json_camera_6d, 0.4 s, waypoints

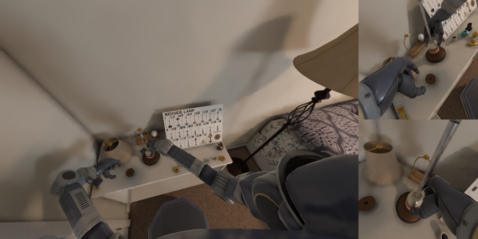R -193 206 781, -34 71 62, -39 -71 59, 32, tips 15 15 124, 15 79 125, 6 45 63, -11 42 56, -22 42 51. L -344 283 660, 20 65 73, -20 76 -62, 26, tips 15 -18 124, 15 -76 126, 6 -44 74, -10 -40 66, -21 -39 60. Base. Camera 831, 0 -64 -77
{"right": {"position": [-0.193, 0.206, 0.781], "rotation": [-0.854, 0.044, -0.518, -0.393, -0.705, 0.589], "gripper": 0.032, "thumb": [0.015, 0.015, 0.124], "index": [0.015, 0.079, 0.125], "middle": [0.006, 0.045, 0.063], "ring": [-0.011, 0.042, 0.056], "little": [-0.022, 0.042, 0.051]}, "left": {"position": [-0.344, 0.283, 0.660], "rotation": [0.958, 0.024, -0.286, -0.205, 0.756, -0.621], "gripper": 0.026, "thumb": [0.015, -0.018, 0.124], "index": [0.015, -0.076, 0.126], "middle": [0.006, -0.044, 0.074], "ring": [-0.010, -0.040, 0.066], "little": [-0.021, -0.039, 0.060]}, "base": [0.000, 0.000, 0.000]}

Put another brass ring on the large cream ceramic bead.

{"right": {"position": [-0.132, 0.159, 0.765], "rotation": [-0.856, 0.042, -0.516, -0.391, -0.706, 0.591], "gripper": 0.043, "thumb": [0.015, 0.007, 0.124], "index": [0.015, 0.086, 0.125], "middle": [0.006, 0.043, 0.073], "ring": [-0.010, 0.041, 0.064], "little": [-0.022, 0.040, 0.058]}, "left": {"position": [-0.344, 0.283, 0.660], "rotation": [0.958, 0.025, -0.286, -0.205, 0.757, -0.621], "gripper": 0.026, "thumb": [0.015, -0.018, 0.124], "index": [0.015, -0.076, 0.126], "middle": [0.006, -0.044, 0.073], "ring": [-0.010, -0.040, 0.065], "little": [-0.021, -0.039, 0.060]}, "base": [0.000, 0.000, 0.000]}
